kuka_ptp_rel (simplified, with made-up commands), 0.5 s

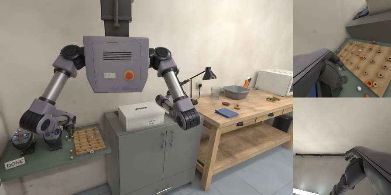R joints -46 18 139 42 64 -153, 237 -423 567, 2 -73 68, 82 40 41, 96, tips 15 -12 123, 26 105 124, 5 106 125, -16 106 122, -40 102 103. L joints -44 22 116 7 -35 15, 239 357 136, 0 1 -100, -100 3 0, 6, tips 15 -31 124, 22 -62 126, 5 -43 74, -11 -40 66, -27 -38 59. Torso joints 658. Base. Camera -862 -35 813, 93 -12 -34, -12 -99 3

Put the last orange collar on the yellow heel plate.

R: PTP_REL {A1 -0.08, A2 0.20, A3 0.02, A4 0.14, A5 0.14, A6 -0.10}
L: PTP_REL {A1 3.70, A2 -5.57, A3 -10.49, A4 17.47, A5 5.56, A6 -30.99}
L: GRIP(6.3)
